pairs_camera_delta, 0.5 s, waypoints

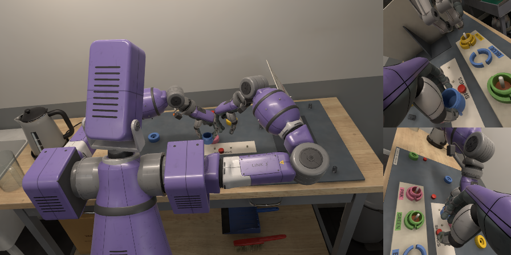R 128 7 1076, 13 80 59, -81 -26 52, 24, tips 15 27 124, 24 66 126, 7 66 125, -10 40 66. L 66 31 1210, 12 79 60, -99 13 2, 38, tips 15 -19 124, 24 -72 125, 6 -71 125, -10 -43 56. Base. Camera 855, -12 -79 -59

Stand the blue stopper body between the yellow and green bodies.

R: position x=+0 y=+0 z=+0 rotation rx=+0.1 ry=+0.0 rz=+0.0 grip=-1 thumb thumb_x=+0 thumb_y=+0 thumb_z=+0 index index_x=+0 index_y=+0 index_z=+0 middle middle_x=+0 middle_y=+1 middle_z=+1 ring ring_x=+0 ring_y=+0 ring_z=+0 | L: position x=+0 y=+0 z=-1 rotation rx=+0.1 ry=+0.0 rz=+0.0 grip=-15 thumb thumb_x=+1 thumb_y=-17 thumb_z=-3 index index_x=-1 index_y=+9 index_z=-2 middle middle_x=+0 middle_y=+7 middle_z=-2 ring ring_x=+0 ring_y=+0 ring_z=+0 | base forward=-23 left=-6 turn_left=-11.4
